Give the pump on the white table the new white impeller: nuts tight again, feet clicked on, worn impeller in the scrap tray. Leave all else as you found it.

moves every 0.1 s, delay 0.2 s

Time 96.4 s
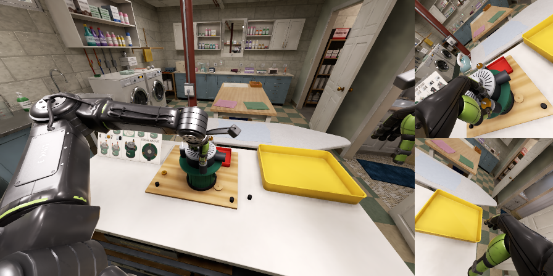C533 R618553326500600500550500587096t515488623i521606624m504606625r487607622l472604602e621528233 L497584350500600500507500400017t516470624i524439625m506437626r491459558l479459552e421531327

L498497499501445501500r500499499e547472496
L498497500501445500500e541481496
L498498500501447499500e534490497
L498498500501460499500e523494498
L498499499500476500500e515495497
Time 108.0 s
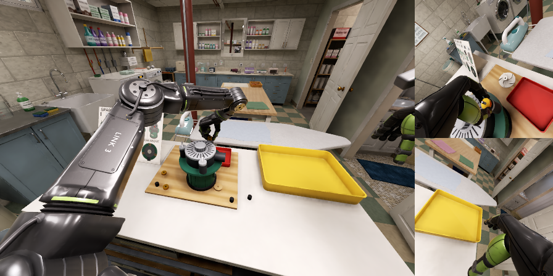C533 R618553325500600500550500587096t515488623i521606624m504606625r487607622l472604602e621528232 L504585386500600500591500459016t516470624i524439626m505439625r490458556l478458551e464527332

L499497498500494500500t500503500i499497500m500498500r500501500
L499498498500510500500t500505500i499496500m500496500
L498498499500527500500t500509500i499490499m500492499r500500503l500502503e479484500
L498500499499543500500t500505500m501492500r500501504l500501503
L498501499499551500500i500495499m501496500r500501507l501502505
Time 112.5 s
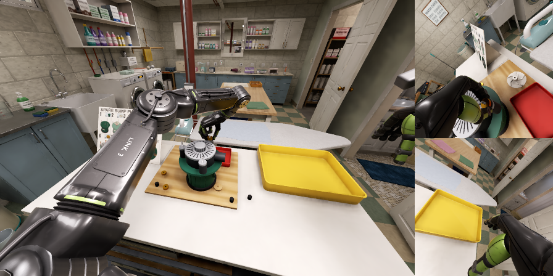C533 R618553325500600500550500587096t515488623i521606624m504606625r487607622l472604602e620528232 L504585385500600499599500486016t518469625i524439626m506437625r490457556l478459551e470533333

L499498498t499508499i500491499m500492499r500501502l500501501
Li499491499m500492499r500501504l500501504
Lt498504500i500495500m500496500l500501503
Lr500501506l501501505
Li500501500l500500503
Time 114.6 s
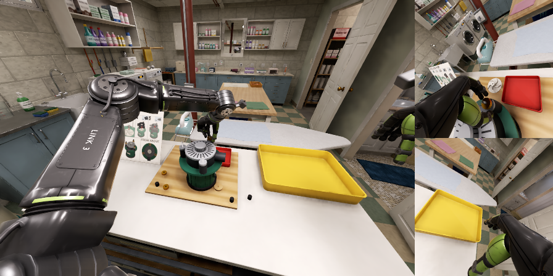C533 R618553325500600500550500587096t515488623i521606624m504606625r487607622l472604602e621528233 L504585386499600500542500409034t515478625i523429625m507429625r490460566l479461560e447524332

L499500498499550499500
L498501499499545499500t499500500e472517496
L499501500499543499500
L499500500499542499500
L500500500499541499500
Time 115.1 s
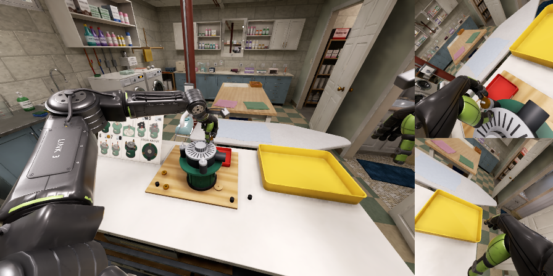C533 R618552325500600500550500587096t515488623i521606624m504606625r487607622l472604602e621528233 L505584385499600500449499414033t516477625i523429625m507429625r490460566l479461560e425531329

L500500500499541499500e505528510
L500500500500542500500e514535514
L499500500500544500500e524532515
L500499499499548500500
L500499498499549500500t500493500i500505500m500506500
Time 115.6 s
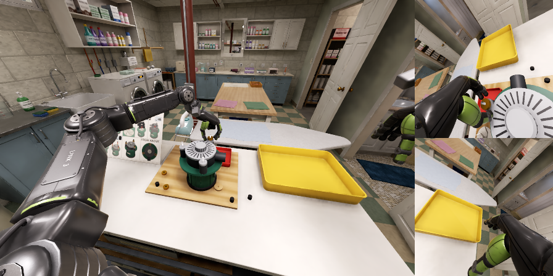C533 R618553326500600500550500587096t515488623i521606624m504606625r487607622l472604602e621528233 L504584386499600500403499476033t515477625i523429625m507429625r490460566l479461560e424545332

L501498498500537500500t500487500i500511500m500512500
L501497498500522500500i500511500m500511500
L500498497500504500500t500497499i500499500m500500499
L500499497500487501500t501491496i499499499m499500498r500499498l500500498
L499500498500469501500t502481493i499503498m499503497r500500497
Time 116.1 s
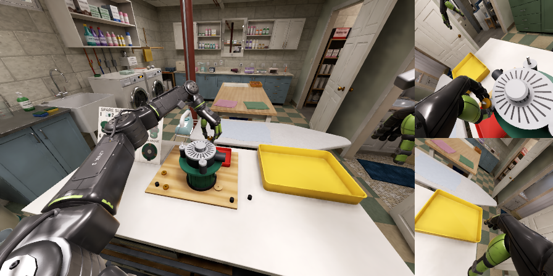C533 R618553325500600500550500587096t515488623i521606624m504606625r487607622l472604602e621528232 L504585386500600500408500539019t515472626i524437626m507438626r490460566l479461560e442550337

L500499498501455500500t503479493i499507498m499507497r500500497l501500497e459496490
L501499497501452500500t503479493i499509497m500509496r500500497
L501499497501454499500t503481494r500500497l501499497
L502499498501455499500r500500497
L501499498501456500500m500509497r500500497l500500498
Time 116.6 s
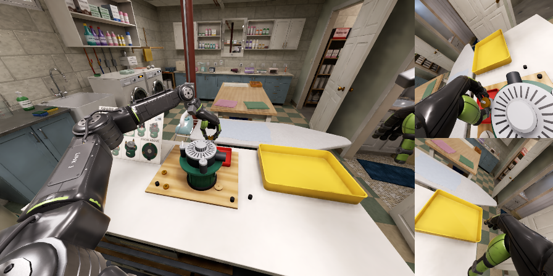C533 R618552325500600500550500587096t515488623i521606624m504606625r487607622l472604602e621528232 L504584386499600500404499472017t513468624i523436625m506437624r490460562l479461556e426548333

L501499498501455500500t507481494r500499497l500500498e501484498
L501499498501454500500e510489503
L501499498501453500500m499510496r500499498l500499498
L501499499501450500500
L501498499501447501500
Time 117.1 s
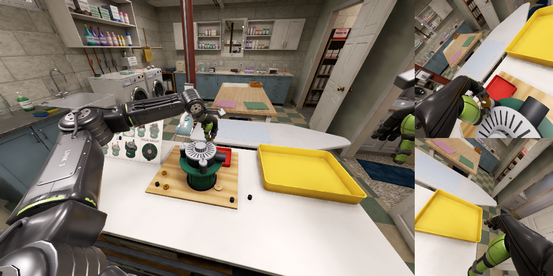C533 R618553325500600500550500587096t515488623i521606624m504606625r487607622l472604602e621528233 L504585386500600499457499410016t512468624i524436625m506437625r490459558l479460553e422543331

L501498499501445501500r500499499l500499499e548488510
L500497500502444501500
L500497500502444501500e556491505
L500497500502444501500m500508497r499499499e558485499
L499496500502445501500e559481493
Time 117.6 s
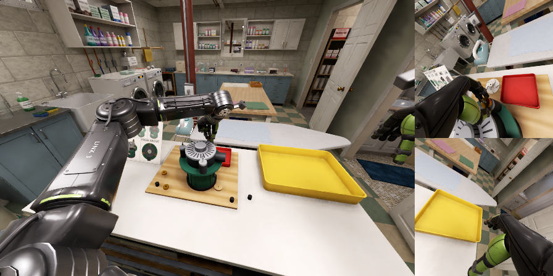C533 R618553325500600500550500587096t515488623i521606624m504606625r487607622l472604602e621528233 L504585386500600499553499416016t514468624i523436625m506438624r490458557l478458551e442539336

L498496501502446501500e559489490
L498495501502455501500t502490498i499505499m500504499e551500491
L498495500502469500500t500499500i500499500m500500499r501500500e536505494
Lt500502500i500498500m500498500e518501496
L497496500501504500500t501504500i500496500m500497500
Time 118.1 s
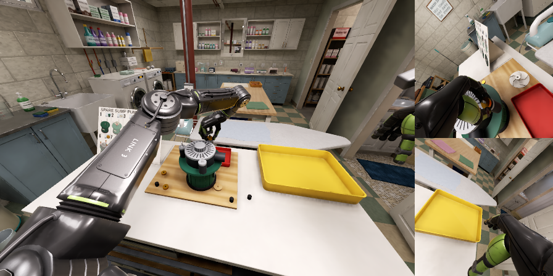C533 R618553325500600500550500587096t515488623i521606624m504606625r487607622l472604602e620528233 L504585385500600499600500492017t514469624i523435625m506437625r490457556l478458551e470533333

L497497500500522500500t501506500i500494500m500494500r500501502l500501501
L497500499499539500500t502507500i500497500m500494500r500503503l501503503
L498500499499549500500t501504500i500498500r499502506l500502505e458481499
L499500499499553500500l500501503
L499500498499554500500r500500503l500500502
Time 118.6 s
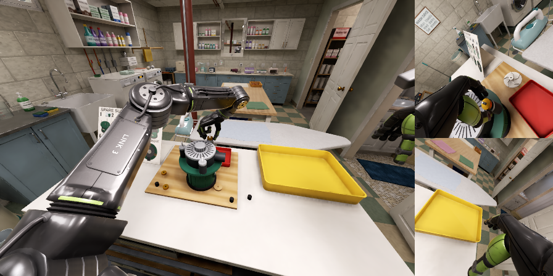C533 R618553325500600500550500587096t515488623i521606624m504606625r487607622l472604602e620528232 L504585386500600499590500457031t515477624i523430625m506430625r491460559l479461553e465529333

L499500498499555499500m501500500r500500502l501500502e448498496
L499501499499555499500r500500502
L499500499499554499500r500500502
L500500499500552499500r500500502l500500502e458516495
L500500499500548499500r500500502
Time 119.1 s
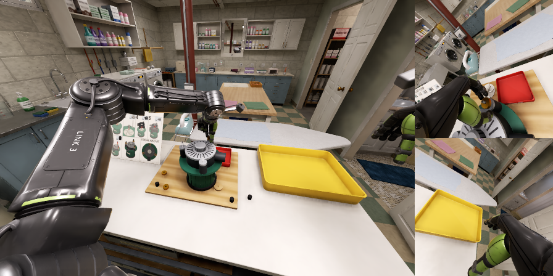C533 R618553325500600500550500587096t515488623i521606624m504606625r487607622l472604602e621528233 L504585386499600499509499400033t515477624i523429625m507430625r490460564l479461557e438525331

L499500499499545499500l500500502
L499500500499542499500
L500499500499541499500
L500499500499540500500e502524507
L500499500500541500500e508532510
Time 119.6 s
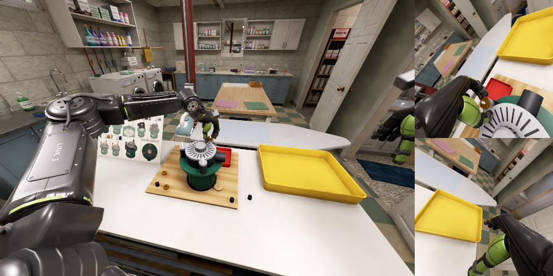C533 R618553326500600500550500587096t515488623i521606624m504606625r487607622l472604602e621528233 L504585386499600500429499430033t515477624i523429625m507430625r490460566l479461560e422535329

L500499499500544500500e520533514
L500499499499547500500
L500499499499550500500t500499500m500501500
L500498499500542499500t500488500i500510500m500511500
L501498498500529500500m500511500
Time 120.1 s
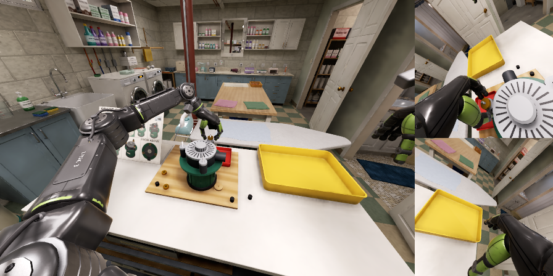C533 R618552325500600500550500587096t515488623i521606624m504606625r487607622l472604602e621528233 L504584386499600499400499505033t515477624i523429625m507430625r490460566l479461560e429548334

L500497497500516501500t500490500i500510500m500505500
Lt500498499i500499500
Lt500489496i499501499m499505498r500500499l500500499
Lt501481494i499505498m499509496r500500497l501500497
Lt502477492i499510497m499512495
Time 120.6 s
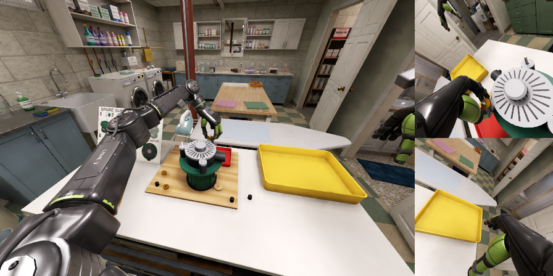C533 R618552325500600500550500587096t515488623i521606624m504606625r487607622l472604602e621528232 L504584385500600499409500542020t515472625i524437625m507436626r490460566l479461560e444549338

Li499509497r500500497l501499497
L501498498500498500500r500500497l501500497
L501498498501492500500r500500497l500500498
L500499499501483500500r500500497l500500498
L500499499501467500500
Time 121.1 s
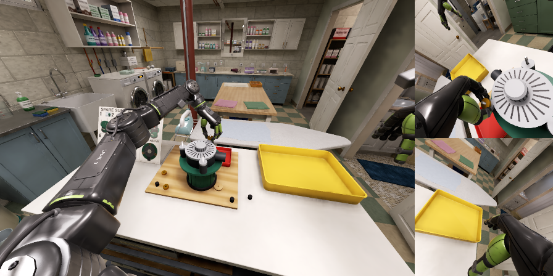C533 R618552325500600500550500587096t515488623i521606624m504606625r487607622l472604602e621528232 L504584386500600499409500541017t515470624i524439625m506437625r490460562l479460556e444549338

L500500499500454500500r500499497l500499498e458496489
L500500498500452499500
L500500498501454499500
L500500498501456500500r500499499l500499499
L500500498500457500500
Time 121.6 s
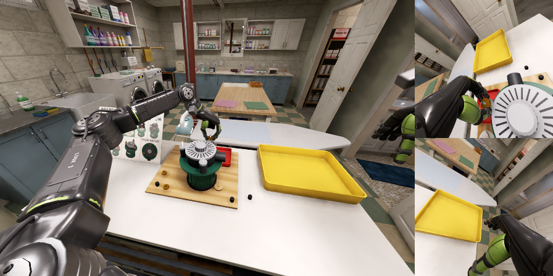C533 R618552325500600500550500587096t515488623i521606624m504606625r487607622l472604602e621528233 L504584386499600500405499470016t515469624i524439624m506437625r490459558l479460552e426548333

L500500498500456500500
L500500498500454500500m500512495r499499499l500499499
L499500499500452501500e520493507
L499500499501449501500
L499499499501446501500
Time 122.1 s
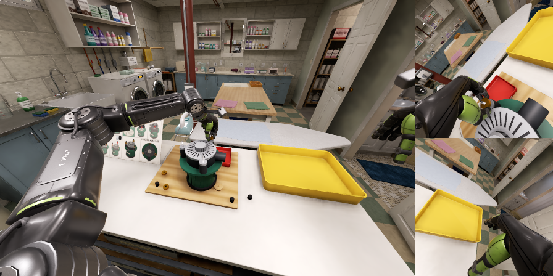C533 R618552325500600500550500587096t515488623i521606624m504606625r487607622l472604602e621528233 L505584386501600500459500409016t514469624i524438625m506437625r490458557l478458551e422543331

L499499499500445502500e549488510
L499499499500444502500
L499498499501444501500e554491504
L498498499500444501500e558486499
L498498499500445501500e560483493
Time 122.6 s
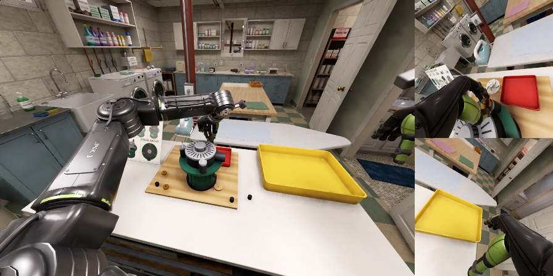C533 R618553325500600500550500587096t515488623i521606624m504606625r487607622l472604602e621528233 L505585386501600500555500417016t514469624i524438625m506437625r490458556l478458551e443538336

L498497499501446501500t503480493r500499499e559491490
L498496499501457501500t501490498i499504499m500506498r500499500e549503492
L498496499500472500500t500501500i500499500m500499500r500501500e534506493
L498496498500490500500t500502500i500498500m500498500r500501500e516500495
L498497498501506500500t500504500i500496500m500496500e498493498
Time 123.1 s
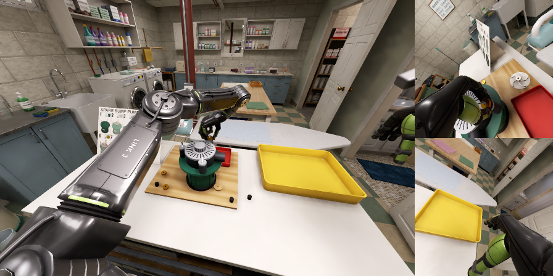C533 R618553325500600500550500587096t515488623i521606624m504606625r487607622l472604602e620528232 L504585386499600499600501493018t514470624i524438625m506436626r490457556l478458551e471533333

L498499498500523500500t500506499i500492500m500494499r500501502l500501502
L498500499499539500500t501506500r500501506l500501503
L498500499499549500500t501503500r500501505l501502506
L498501499499553500500m500499500l500501503e453486498
L499501499499554500500r500500502l501502503
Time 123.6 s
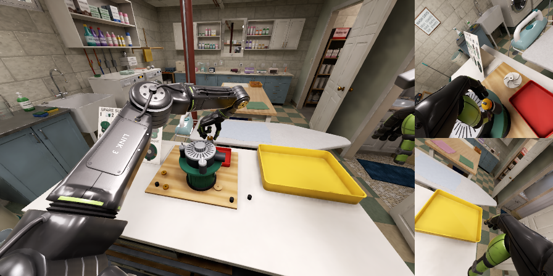C533 R618553325500600500550500587096t515488623i521606624m504606625r487607622l472604602e620528232 L504584386499600500590500457032t515477624i524430625m506429625r490460560l478459553e465528332

L499500498499554500500r500500502l501501503
L500500498498554499500r500500502e449506496
L499500499498555499500r500500502
L499500499499553499500r500500502l500500501e458514494
L499500499500548499500r500500502l500500501
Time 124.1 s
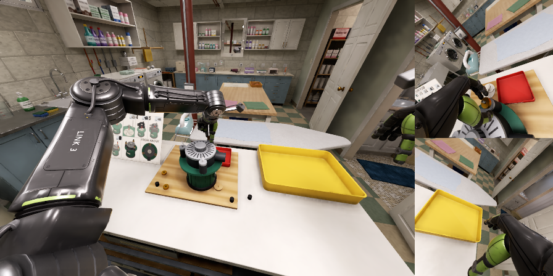C533 R618552325500600500550500587096t515488623i521606624m504606625r487607622l472604602e621528233 L504585386499600499520499402033t515477624i524429625m506429625r490460563l479461558e438525331

L500499499500544499500
L500499500499542499500
L500499500499541499500
L500499500499541499500e500526507
L500499500499542499500e510533512
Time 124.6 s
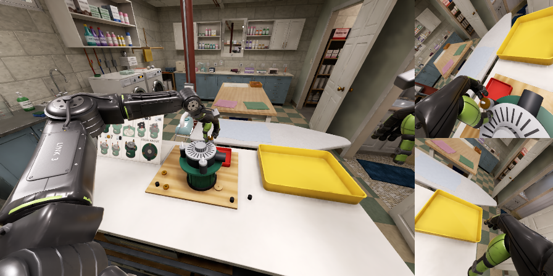C533 R618553325500600500550500587096t515488623i521606624m504606625r487607622l472604602e621528233 L504584386499600500429499430033t515477624i524429625m506429625r490460566l479461560e422534329

L500499499500543500500e521533515
L500500499500546500500
L500499499500550500500t500499500m500501500
L500497498500543500500t500488500i500510500m500511500
L501498498500529500500m500511500
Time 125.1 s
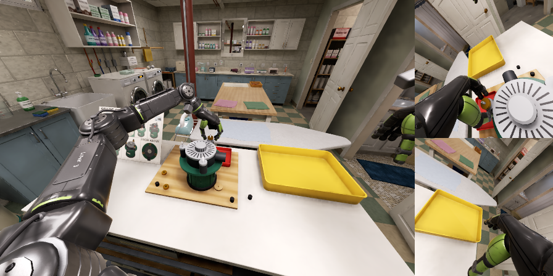C533 R618552325500600500550500587096t515488623i521606624m504606625r487607622l472604602e621528233 L504584386500600500400500505033t515477624i524429625m506429625r490460566l479461560e429548334

L500498498500511500500i499511500m500507500
L500498498500494501500t500501499i499504500m500501500
L500499499501476501500t500491498i499500500m500503499
L499500499501459501500t501483495i499503498m500507497r500500498l500500498
L499500498501452500500t502479494i499505498m500508497r500500497l501500497e457495487
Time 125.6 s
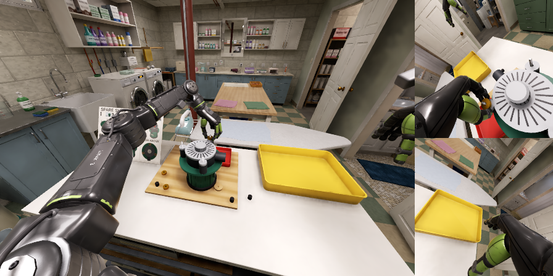C533 R618552325500600500550500587096t515488623i521606624m504606625r487607622l472604602e621528232 L504584386500600499405500530020t515473625i524439626m506437626r490460566l479461560e441549337

L500500498501454499500t502482494i499506498m499509496r500500497
L500500498501456499500t503481494i499507498m499511496r500500497l501499497
L500500498501456500500t503479493i499508497m499512495r500500497
L500500498500456500500t503479493i499509497r500500497l500500498e498487497
L500500498500455500500r500500497l500500498
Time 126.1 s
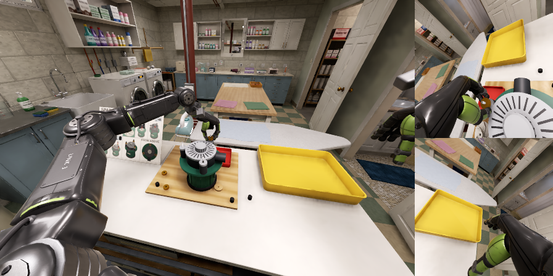C533 R618553325500600500550500587096t515488623i521606624m504606625r487607622l472604602e621528233 L504585386500600500415500448017t515469624i524438625m506437626r490460562l479460556e422547332

L500499498501454501500l500500498e517494506
L500499498501451501500m500513494r500499497l500499498
L500499499501448501500
L500499499501446501500e544486510
L500498499501445501500t504479493i498509497m500512495r500499499l500499499
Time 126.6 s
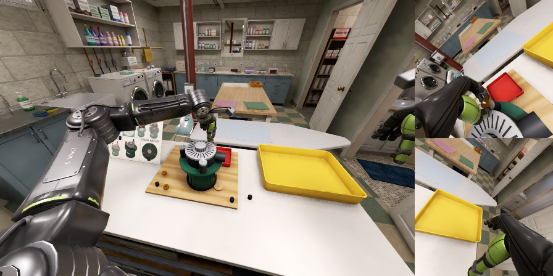C533 R618553325500600500550500587096t515488623i521606624m504606625r487607622l472604602e621528233 L504584386501600499486500401016t514469624i524438625m506437625r490459558l479460553e426542332

L499497499501444502500e554491506
L499498499500444502500e557488501
L499497499500445501500r499499499e559483496
L498496499501446501500e559486492
L498496499502451501500t502485496i498506498m500509497e555495490
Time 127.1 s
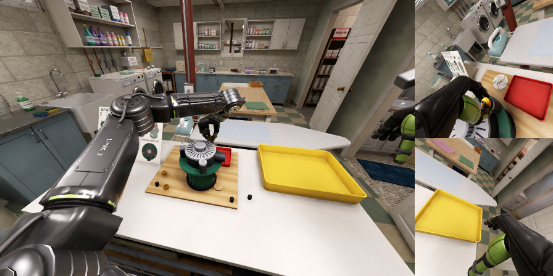C533 R618553325500600500550500587096t515488623i521606624m504606625r487607622l472604602e621528233 L504585386500600499579499438017t516469624i524438625m506437625r490458556l478459551e451536336

L498496499502464501500t500495499i500502500m500502499r501500500e542504492
L498495499501479500500t500501500i500499500m500499500e527506495
L498496499500491500500t500503500i500497500m500497500e516503496
L498498499500498500500t500505500i500494500m500495500r500501501
Lt500507499i500492500m500493499r499501502l500500503
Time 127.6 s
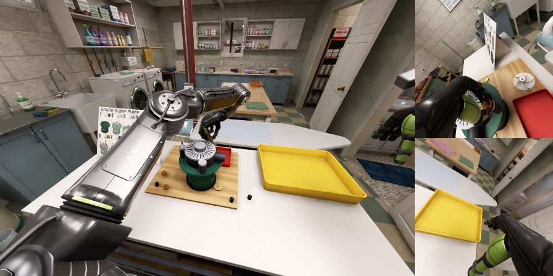C533 R618553325500600500550500587096t515488623i521606624m504606625r487607622l472604602e620528232 L504585385500600500600500500019t515471625i524437625m506436626r491458556l478458551e474533332

Lt500505499i500495500m500495499r499501506l500501503
Lt500502500r500501505l501502506
L499499499500502500500
L499499499500508500500r500500502l500500503
L498499498500517500500r500500502l500500502
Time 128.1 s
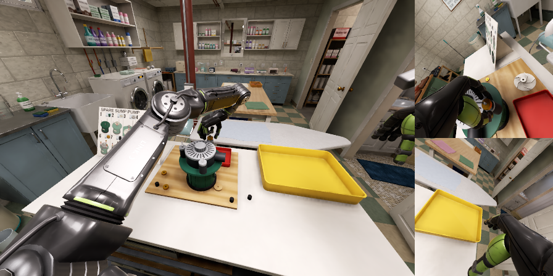C533 R618553325500600500550500587096t515488623i521606624m504606625r487607622l472604602e621528232 L504584386500600499600500501034t515478624i524430625m506429625r490460562l479460556e476533332

L498500498500531500500
L498500499499544500500r500500502
L498500499499550500500r500500502e456484499
L498500499499553499500
L499500498499554499500e449495496
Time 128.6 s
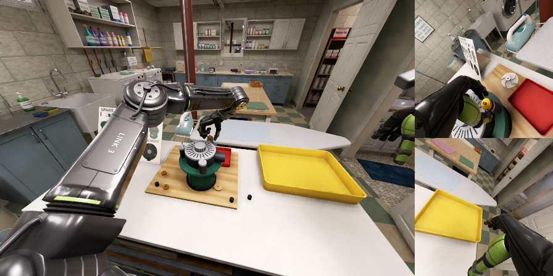C533 R618553325500600500550500587096t515488623i521606624m504606625r487607622l472604602e621528232 L504584386499600500586501448033t515478625i524430625m506429625r490460565l479461559e463527333

L499501498499554500500
L499501498499555500500
L500500499499554499500e455514495
L500499500499550499500
L499499499499546499500
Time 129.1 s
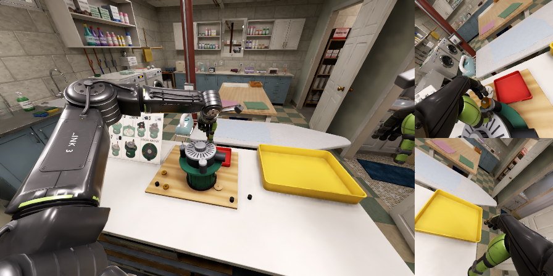C533 R618552325500600500550500587096t515488623i521606624m504606625r487607622l472604602e621528233 L504584386499600500499500400033t515478625i524430625m506429625r490460566l479461559e435526330

L499500499499543499500
L499500500499541499500
L500499500499540499500
L500499500500541499500e504529509
L500499499500543500500e514535513
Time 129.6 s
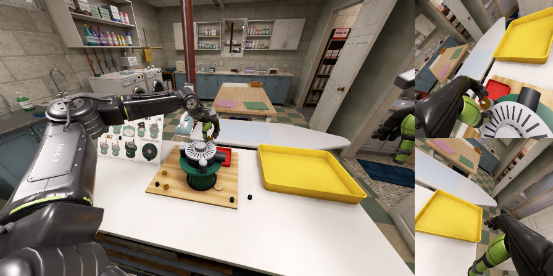C533 R618553325500600500550500587096t515488623i521606624m504606625r487607622l472604602e621528233 L504584386499600500424499435033t515478625i524430625m506429625r490460566l479461559e422536329

L499500499500545500500e527529516
L500499499499548500500
L501498499500548500500t500492500i500506500m500506500
L501497498500537500500t500487500i500511500m500511500
L500498498500520501500i500511500m500511500
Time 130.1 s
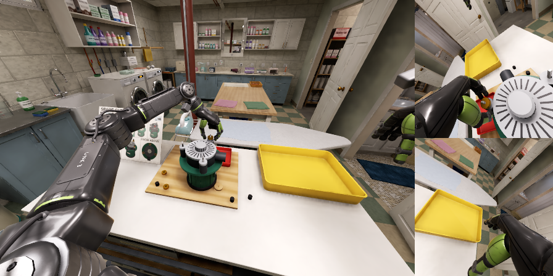C533 R618552325500600500550500587096t515488623i521606624m504606625r487607622l472604602e621528233 L504584386500600499401500514033t515477625i524430625m506429625r490460566l479461559e431549335

L500498498500502501500t500497499i499499500m500499500
L500499498501485501500t501490496i499500498m500499498r500500498l500500499
L499500498501467500500t502481493i498504497m500502497r500500497l500500497e463499493
L500499498501455500500t502480493i499507498m500506497l501500497
L501498497501452500500t503480494i499509498m500508498r500500497
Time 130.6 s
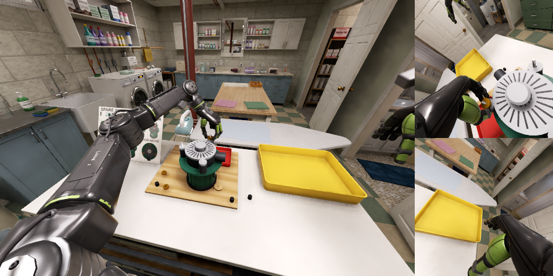C533 R618552325500600500550500587096t515488623i521606624m504606625r487607622l472604602e621528232 L504584386499600500403499523020t514471624i524436625m506436624r490460565l479460558e439550337

L502499497501454499500m499509497r500500497l501499498
L502499498501456499500i498510497l500500498
L501499498501456500500r500500497l500500498e493486495
L501499498501455500500t505480493i499508497m500508497l500500498
L501499499501454500500r500499497l500499498e511491503
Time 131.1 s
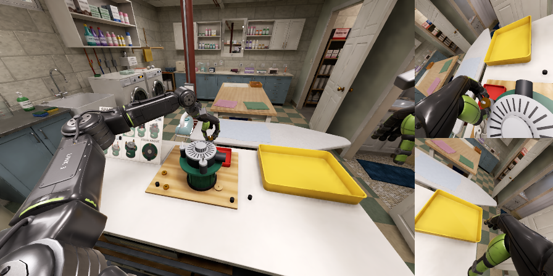C533 R618553325500600500550500587096t515488623i521606624m504606625r487607622l472604602e621528233 L504584386500600499419499441017t513469624i523437625m506436624r491460560l479460555e422547331

L501499499501453501500
L501498499501450501500
L501498499501447501500t504481494i498510498r499499499l500499499
L500498500501445501500e546488509
L500497500502444501500
